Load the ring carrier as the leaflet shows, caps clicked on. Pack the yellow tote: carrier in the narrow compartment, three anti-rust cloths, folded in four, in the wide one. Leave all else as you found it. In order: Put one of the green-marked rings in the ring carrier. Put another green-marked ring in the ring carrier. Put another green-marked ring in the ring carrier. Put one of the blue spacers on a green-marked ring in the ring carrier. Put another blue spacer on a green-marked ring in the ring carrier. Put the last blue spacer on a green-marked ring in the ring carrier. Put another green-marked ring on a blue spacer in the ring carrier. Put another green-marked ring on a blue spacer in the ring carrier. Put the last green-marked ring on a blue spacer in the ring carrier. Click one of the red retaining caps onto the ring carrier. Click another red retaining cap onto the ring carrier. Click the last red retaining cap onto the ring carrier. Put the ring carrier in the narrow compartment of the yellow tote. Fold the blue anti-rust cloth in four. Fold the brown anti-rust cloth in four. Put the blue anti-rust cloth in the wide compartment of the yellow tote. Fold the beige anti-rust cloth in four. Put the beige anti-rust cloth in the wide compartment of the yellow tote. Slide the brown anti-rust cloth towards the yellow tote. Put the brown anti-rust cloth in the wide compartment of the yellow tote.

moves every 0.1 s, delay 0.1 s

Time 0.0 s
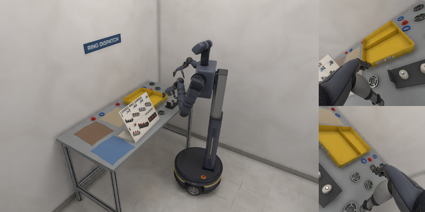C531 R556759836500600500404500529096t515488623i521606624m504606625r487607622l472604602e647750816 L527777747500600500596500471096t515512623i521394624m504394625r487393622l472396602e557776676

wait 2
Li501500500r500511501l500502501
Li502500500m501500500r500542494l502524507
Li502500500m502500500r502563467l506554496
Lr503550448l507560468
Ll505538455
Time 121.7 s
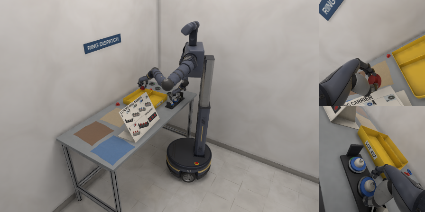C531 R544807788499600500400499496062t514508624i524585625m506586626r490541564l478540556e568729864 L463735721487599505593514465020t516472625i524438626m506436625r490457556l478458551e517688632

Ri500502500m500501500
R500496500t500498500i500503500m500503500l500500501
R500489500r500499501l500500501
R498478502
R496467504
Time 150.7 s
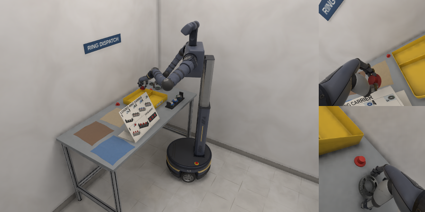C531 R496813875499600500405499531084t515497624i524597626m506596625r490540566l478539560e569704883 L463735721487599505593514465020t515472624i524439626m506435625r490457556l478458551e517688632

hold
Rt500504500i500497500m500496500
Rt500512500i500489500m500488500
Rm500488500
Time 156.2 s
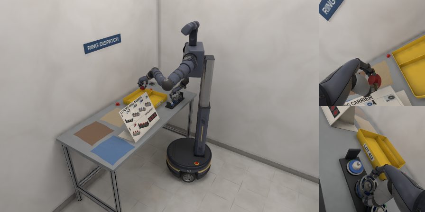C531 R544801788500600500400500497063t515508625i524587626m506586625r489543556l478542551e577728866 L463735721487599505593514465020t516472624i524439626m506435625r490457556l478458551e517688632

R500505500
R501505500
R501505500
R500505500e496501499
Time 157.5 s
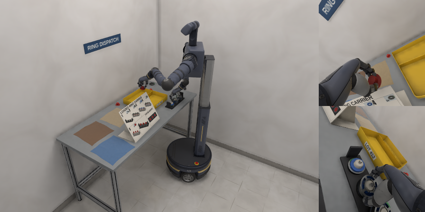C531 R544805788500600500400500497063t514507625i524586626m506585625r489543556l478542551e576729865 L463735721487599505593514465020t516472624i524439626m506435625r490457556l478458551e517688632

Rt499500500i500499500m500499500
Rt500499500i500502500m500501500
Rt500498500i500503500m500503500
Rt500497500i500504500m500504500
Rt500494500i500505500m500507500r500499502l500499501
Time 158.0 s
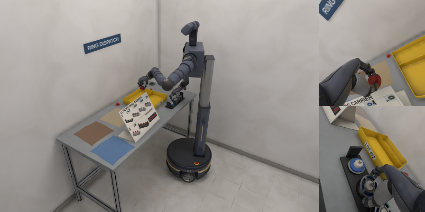C531 R544804788500600500400500497068t514505625i524588626m506587625r489543556l478542551e576729865 L463735721487599505593514465020t516472624i524439626m506435625r490457556l478458551e517688632

R500500501t500495500i500504500r501496503l501498505
Rr500499505l500499503
Rr500499503l501498505
Rt501500500i500501500r500501505l501499504
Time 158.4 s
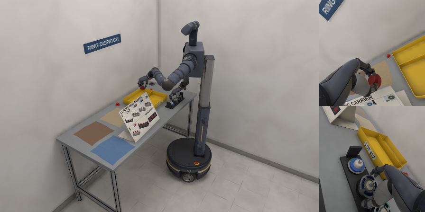C531 R544804788500600500400500497079t514499625i524593626m506594625r490540559l478540554e576729865 L463735721487599505593514465020t516472624i524439626m506435625r490457556l478458551e517688632

hold
Rr500501503
Rr500500502l500500501
R500496500t500498500i499502500m500502500
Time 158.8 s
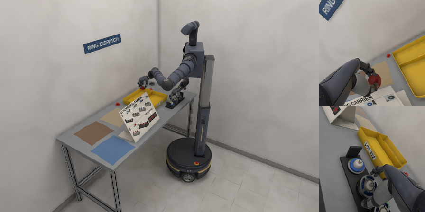C531 R544804788500600500400500497080t515499625i524594626m506594625r490541564l479539558e576729865 L463735721487599505593514465020t516472624i524439626m506435625r490457556l478458551e517688632

R500490500l500500501
R499480502m500502500r500499501
R498470505
R491472516500503500500
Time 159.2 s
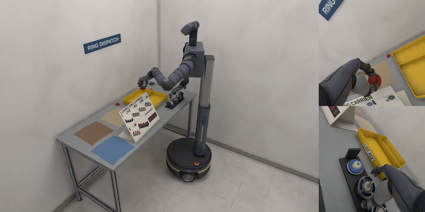C531 R544800788500600500400500497083t515497625i523596626m506596625r490541565l478539559e576728866 L463735721487599505593514465020t516472624i524439626m506435625r490457556l478458551e517688632

R482483531500508500500
R477493542500510500500
R475498545500510500500e495470522
R474500545500511500500
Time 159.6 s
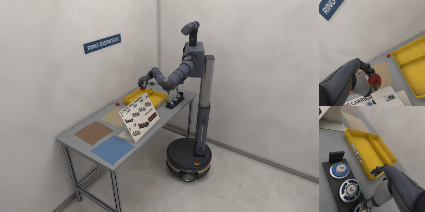C531 R538792800500600500400500506084t515497625i523596626m506596625r490540566l478539560e576719874 L463735721487599505593514465020t516472624i524439626m506435625r490457556l478458551e517688632

R474500545500511500500
R475500545500510500500
R475500545500510500500
R475500545500511500500
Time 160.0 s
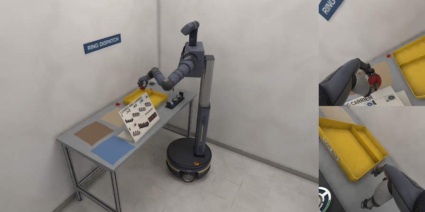C531 R526792819500600500402500521084t515497625i523596626m506596625r490540566l478539560e575707882 L463735721487599505593514465020t516472624i524439626m506435625r490457556l478458551e517688632

R475500545500511500500
R475499545500510500500
R475499545500510500500
R475500545501510500500
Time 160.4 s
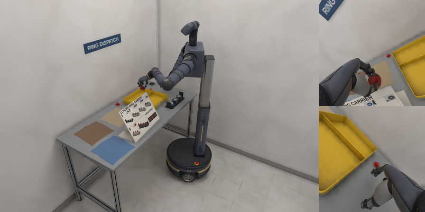C531 R516792838500600500407501536084t515497625i523596626m506596625r490540566l478539560e575698886 L463735721487599505593514465020t516472624i524439626m506435625r490457556l478458551e517688632

R475500544501510500500
R475499544500510501500e493490503
R475500545500511501500e493493502
R474500545500511500500
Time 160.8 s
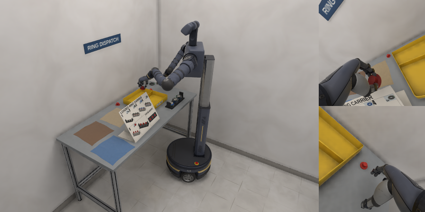C531 R505792858500600500413500550084t515497625i523596626m506596625r490540566l478539560e573693887 L463735721487599505593514465020t516472624i524439626m506435625r490457556l478458551e517688632

R475500544500510500500
R475499545501510500500
R476499545501510500500
R475500544500510500500
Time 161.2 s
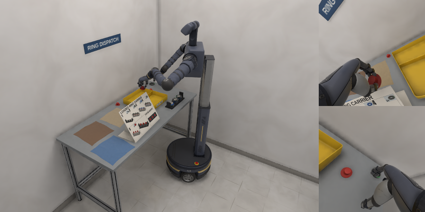C531 R493792877500600500422500563084t515497625i523596626m506596625r490540566l478539560e570693887 L463735721487599505593514465020t516472624i524439626m506435625r490457556l478458551e517688632

R475500545500511500500
R475501544500511500500
R475502544501511500500
R479510536501509501500
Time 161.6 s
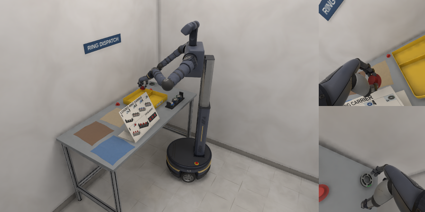C531 R482792896501600499433501574084t515497625i523596626m506596625r490540566l478539560e564697885 L463735721487599505593514465020t516472624i524439626m506435625r490457556l478458551e517688632

R488523522e479518488
R495529509501501500500
R499523502
R501514500
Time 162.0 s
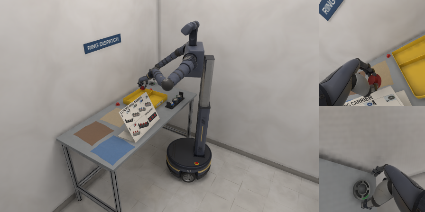C531 R476800907500600499440501580084t515497625i523596626m506596625r490540566l478539560e556704880 L463735721487599505593514465020t516472624i524439626m506435625r490457556l478458551e517688632

hold
hold
R500500499
hold
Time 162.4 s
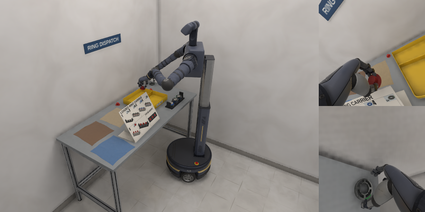C531 R476804907500600500439500580084t515497625i523596626m506596625r490540566l478539560e555706879 L463735721487599505593514465020t516472624i524439626m506435625r490457556l478458551e517688632

hold
R500504500
R501510499
R501516498
R501518499
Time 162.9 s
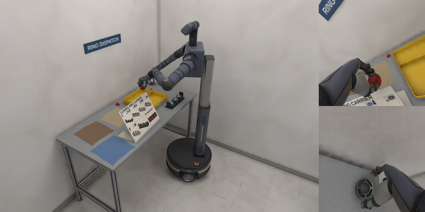C531 R476806907500600500439500580084t515497625i523596626m506596625r490540566l478539560e554708878 L463735721487599505593514465020t516472624i524439626m506435625r490457556l478458551e517688632

R500515499
R500511500500501500500
R500506499
R501502500
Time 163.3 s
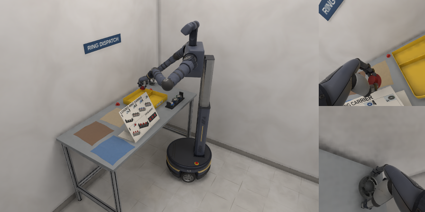C531 R476812907500600500440500580084t515497625i523596626m506596625r490540566l478539560e551712874 L463735721487599505593514465020t516472624i524439626m506435625r490457556l478458551e517688632

hold
hold
Rt500503500i500498500m500496500
Rt500510500i500490500m500488500
Rt500510500i500490500m500488500
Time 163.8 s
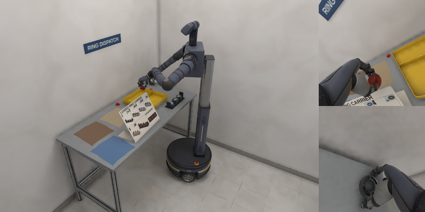C531 R477813907500600500440500580082t515498625i523596626m506596625r490540566l478539560e551713874 L463735721487599505593514465020t516472624i524439626m506435625r490457556l478458551e517688632

Rt500509499i500490499m500488500
Rt500501500i500496500m500499500
Rt500505500i500501500m500498500r500500499l500500499
Rt500513500i500499500m500496499r500500497l501500497
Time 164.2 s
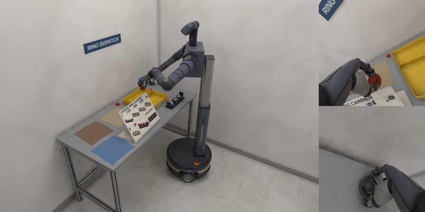C531 R476813907500600500440500580066t515504624i523586626m506585625r490540566l478539560e551713874 L463735721487599505593514465020t516472624i524439626m506435625r490457556l478458551e517688632

Rt501518500i500496500m500493499
Ri500494500m500492499r500500497l501501497
Rt501517499i499491500m500489498r500500497l501500498
Rl500500498
